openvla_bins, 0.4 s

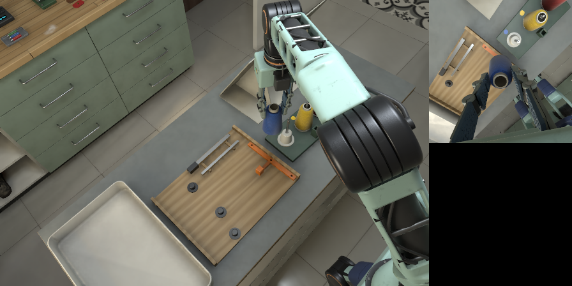R 155 -91 889, 9 53 85, 98 -18 0, 43. Base. Camera 968, -9 -53 -84

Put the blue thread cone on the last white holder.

167 99 144 128 128 128 63 128 128 128
